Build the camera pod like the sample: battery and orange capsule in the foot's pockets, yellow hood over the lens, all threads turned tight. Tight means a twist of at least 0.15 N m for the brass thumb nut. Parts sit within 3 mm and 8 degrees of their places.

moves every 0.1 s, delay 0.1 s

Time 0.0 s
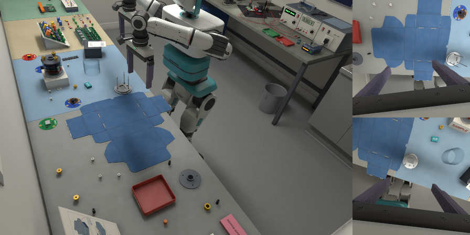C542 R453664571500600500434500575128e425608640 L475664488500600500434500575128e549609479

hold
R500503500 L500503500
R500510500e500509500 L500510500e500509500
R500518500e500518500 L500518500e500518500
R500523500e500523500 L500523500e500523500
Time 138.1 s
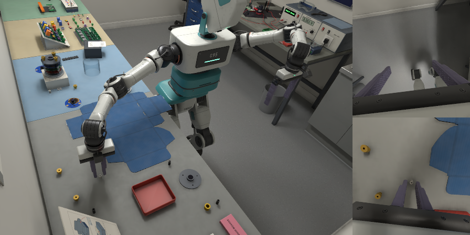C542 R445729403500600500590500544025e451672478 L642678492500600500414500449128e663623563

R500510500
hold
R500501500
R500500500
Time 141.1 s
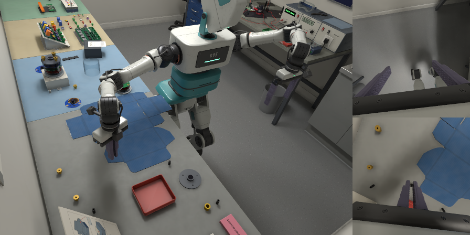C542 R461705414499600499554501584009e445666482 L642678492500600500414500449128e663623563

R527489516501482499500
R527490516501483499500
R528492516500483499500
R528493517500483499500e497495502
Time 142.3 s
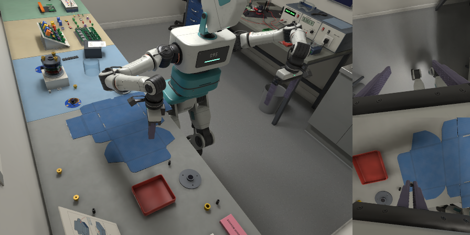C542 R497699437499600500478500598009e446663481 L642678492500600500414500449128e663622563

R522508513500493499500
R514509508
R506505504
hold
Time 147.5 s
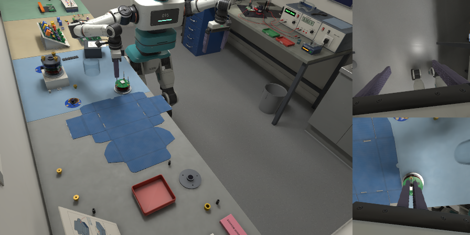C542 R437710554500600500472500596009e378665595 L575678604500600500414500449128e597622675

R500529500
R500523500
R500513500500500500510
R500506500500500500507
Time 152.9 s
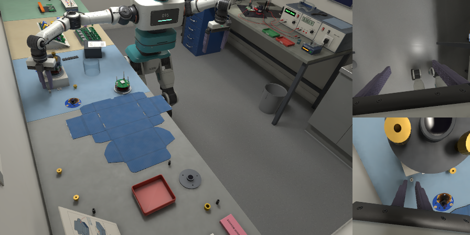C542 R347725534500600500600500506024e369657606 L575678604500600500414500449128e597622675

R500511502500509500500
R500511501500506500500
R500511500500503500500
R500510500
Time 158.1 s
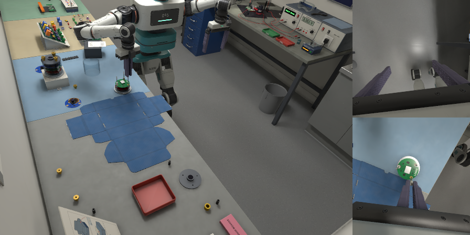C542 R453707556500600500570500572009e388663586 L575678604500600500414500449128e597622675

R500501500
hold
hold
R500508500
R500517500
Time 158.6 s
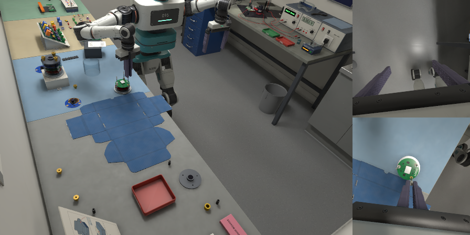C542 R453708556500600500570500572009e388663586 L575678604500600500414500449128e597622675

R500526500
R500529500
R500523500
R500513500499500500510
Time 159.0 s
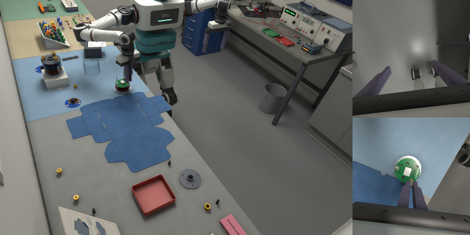C542 R453719556500600500570500572009e387666587 L575678604500600500414500449128e597622675

R500506500499500500507
R500502500500500500500
hold
hold
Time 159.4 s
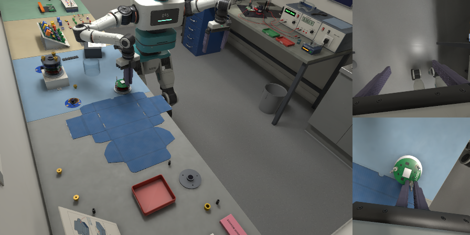C542 R453721556500600500570500572019e386666587 L575678604500600500414500449128e597622675

hold
hold
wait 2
R500492500
R499481500
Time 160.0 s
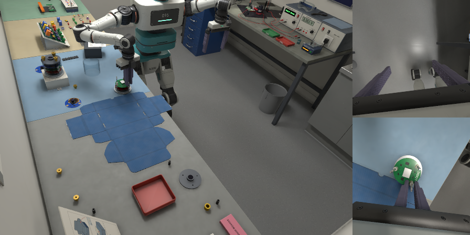C542 R453721556500600500570500572016e386666587 L575678604500600500414500449128e597622675

R499467501
R496458503500501500500
R480464511500504500500
R463476520500507500511
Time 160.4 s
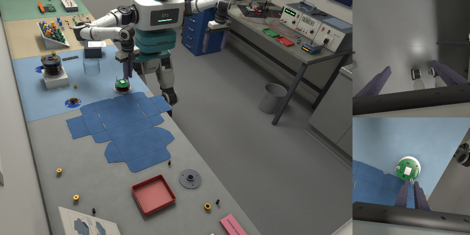C542 R452706557500600499571500571016e385662588 L575678604500600500414500449128e597622675

R454487524500508500500
R452493524501508500500
R451497523501508501500
R450498521501508501500
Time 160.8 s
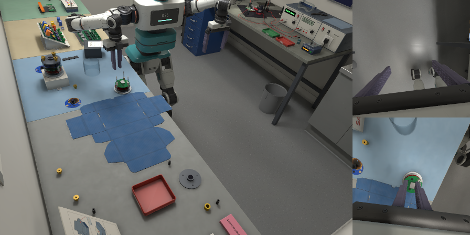C542 R431700566500600499579500562027e368657607 L575678604500600500414500449128e597622675

R449499520501507500500e476491553
R449501520500507500500
R449502519500508500500
R448502518501508501500e492484553
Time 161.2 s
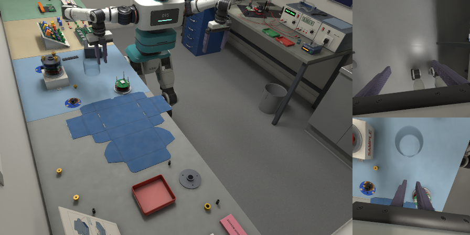C542 R408701574500600499585500552027e359653632 L575678604500600500414500449128e597622675

R448503517501508501500e496486550
R448503516500508501500e499494544
R448504515500508500500
R447505514500508500500
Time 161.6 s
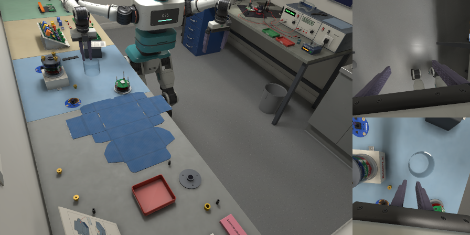C542 R385702581500600500591500541027e357649651 L575678604500600500414500449128e597622675

R448506513500508501500
R448507513500508501500
R447508512500508501500e502504513
R447509511500508501500
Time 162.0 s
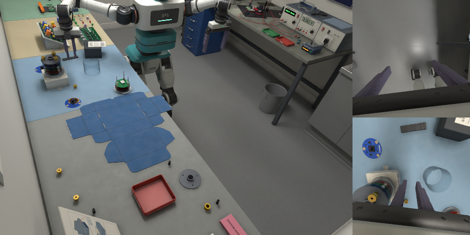C542 R361705586501600500596499529027e358649661 L575678604500600500414500449128e597622675

R448511510500508501500
R448512509500508501500
R448513508500508501500
R449516506500507501500e497506489
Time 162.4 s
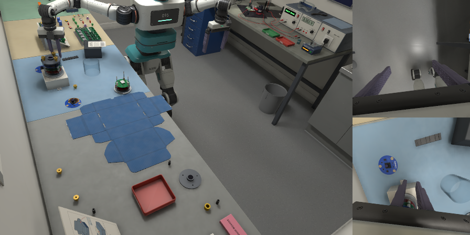C542 R338710589501600500598499518027e358650661 L575678604500600500414500449128e597622675

R452521505500505501500e496509485
R458524503500503501500e497509485
R473522502e498509490
R487517500
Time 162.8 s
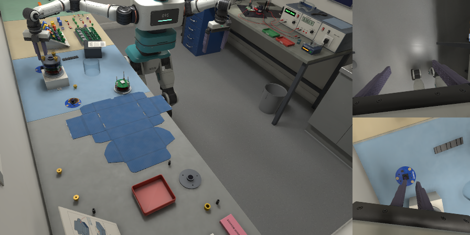C542 R318719591501600500599499511027e357654655 L575678604500600500414500449128e597622675

R495510498
hold
hold
hold
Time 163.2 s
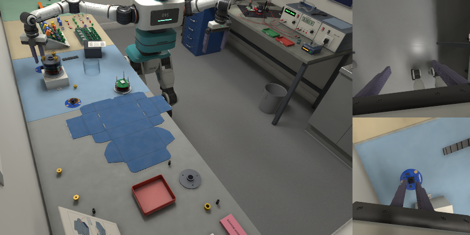C542 R316723591500600500599500511027e357655654 L575678604500600500414500449128e597622675

R501505500
R501511500
R500515500
R500516499
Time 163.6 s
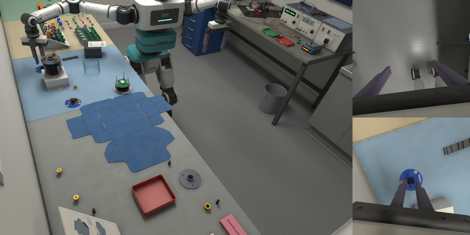C542 R316726591500600500599500511027e357656654 L575678604500600500414500449128e597622675

R500514499
R500511500
R500506500
hold
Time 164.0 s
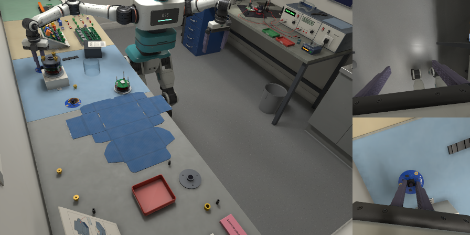C542 R316731591500600500599500511027e357657654 L575678604500600500414500449128e597622675

hold
R500500500500500500472
hold
hold
hold
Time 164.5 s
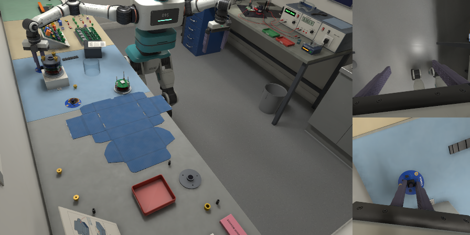C542 R316732591500600500599500511013e357657654 L575678604500600500414500449128e597622675

hold
hold
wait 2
R500493500
R501484500
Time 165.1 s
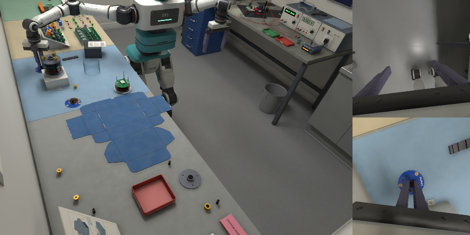C542 R316731591500600500599500511012e357657654 L575678604500600500414500449128e597622675

R506472501e501492505
R512462503500499500500e502489510
R524461504e504487517
R535466505500499500500e504488518
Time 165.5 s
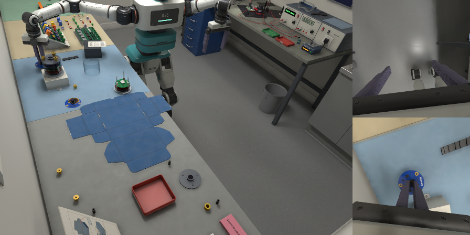C542 R320718592500600499599500512012e357652659 L575678604500600500414500449128e597622675

R541472504501498500500
R545476503501498499500
R547480502500498499500
R548483501500498499500e503498510
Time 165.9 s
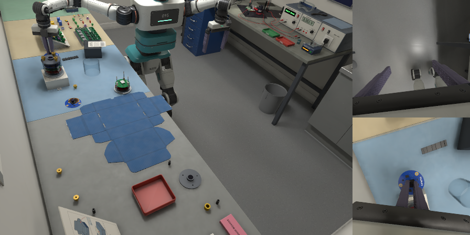C542 R338706594498600500599502514012e360648667 L575678604500600500414500449128e597623675

R549485499
R550487497500498498500
R550488496
R550489494500498499500
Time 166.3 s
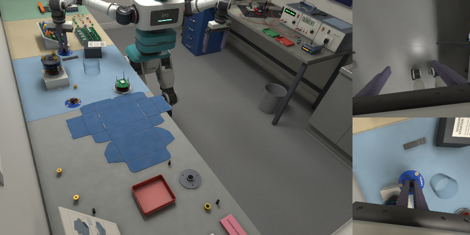C542 R360699595499600500599501517012e360646668 L575678604500600500414500449128e597622675

R551491492
R551492490500498499500e495498479
R550493488500498498500e494500472
R549494486500498498500e497489469
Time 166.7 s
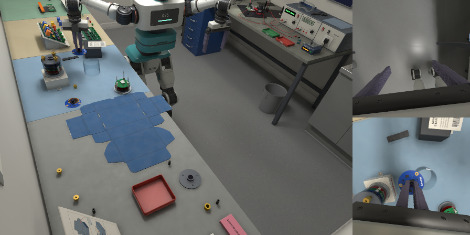C542 R382695592498600499598502520012e359644660 L575678604500600500414500449128e597622675

R549495484e500482465
R549496481500498499500
R547498478
R545500475500498499500
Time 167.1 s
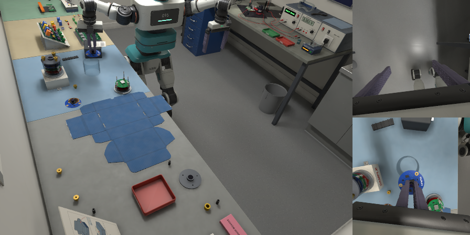C542 R403693585499600500597501522012e359639641 L575679604500600500414500449128e597622675

R543501473e507520435
R541503470500498499500e513532431
R536506468e519538435
R531510469
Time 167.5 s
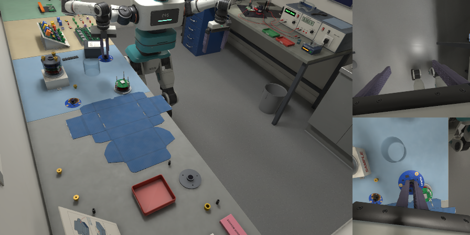C542 R422693574500600501597500525012e366652611 L575678604500600500414500449128e597622675

R521511477
R510511487
R503507495
hold
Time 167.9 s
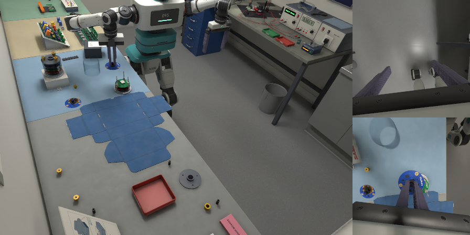C542 R430698565500600501597500525012e372659602 L575678604500600500414500449128e597622675

hold
hold
R507500496
R515502491
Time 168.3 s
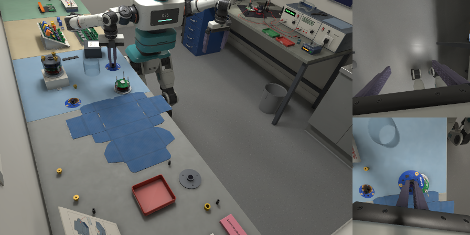C542 R431698565500600500597500525012e373661601 L575678604500600500414500449128e597622675

R525507486e521515474
R531510484e526511472
R525511487499500500500e519505481
R514512493e506500494
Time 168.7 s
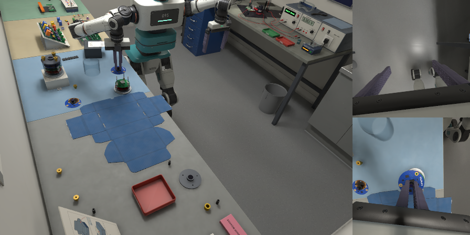C542 R442701560499600501597500525012e383666591 L575678604500600500414500449128e597622675

R505509497e500498500
R501505499
R500503500
R500503501
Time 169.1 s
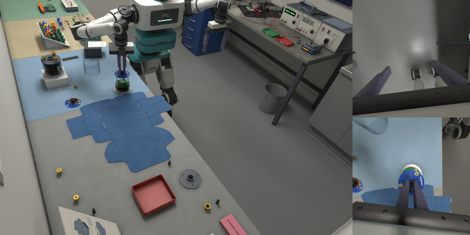C542 R444705558500600500597500525012e382665591 L575678604500600500414500449128e597622675

R500504500
R500504500
hold
hold
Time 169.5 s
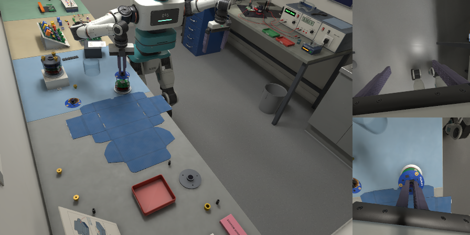C542 R444706559500600500597500525012e382666591 L575678604500600500414500449128e597622675

hold
R500506500
R500513500
R500518500
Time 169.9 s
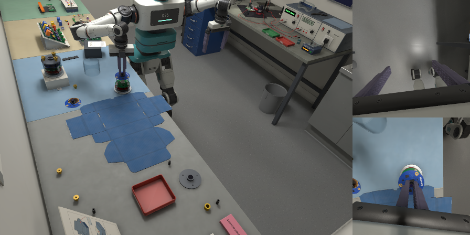C542 R444709559500600500597500525012e381666592 L575678604500600500414500449128e597622675

R500520500
R500516500
R500509500500500500510
R500504500500500500507
